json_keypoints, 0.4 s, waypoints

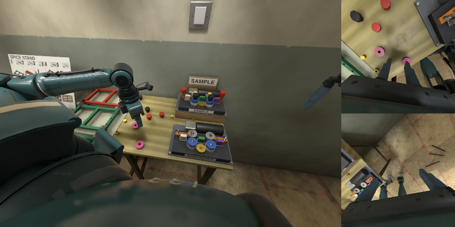R 546 -194 263, 0 0 -100, 0 -100 0, 110. L 285 355 113, 3 -1 -100, -41 -91 0, 35. Base. Camera 96 48 478, 59 42 -69, 58 -81 0
{"right": {"points": [546.0, -194.3, 383.1, 546.3, -129.3, 263.1, 546.2, -259.3, 263.1]}, "left": {"points": [282.4, 356.8, 232.6, 274.2, 329.9, 112.7, 296.7, 380.2, 112.6]}, "base": [0.0, 0.0, 0.000]}

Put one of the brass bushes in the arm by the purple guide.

{"right": {"points": [546.1, -194.4, 382.9, 546.4, -129.4, 262.9, 546.4, -259.4, 263.0]}, "left": {"points": [228.0, 458.0, 192.2, 207.8, 439.6, 72.2, 248.2, 477.1, 72.3]}}
